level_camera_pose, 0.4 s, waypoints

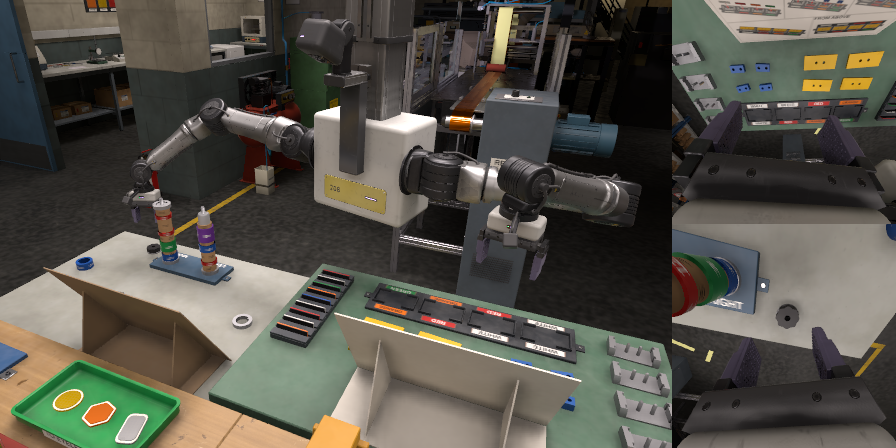R -669 722 1502, 0 99 -12, -100 0 1, 64. L 347 460 780, 0 100 0, -80 0 60, 94. Base. Camera 865, 1 44 90, 100 -2 0
R333680625500599488400500501064 L587615445500600500420500560094 B500500500

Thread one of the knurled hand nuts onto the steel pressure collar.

R332705628500600500401500488064
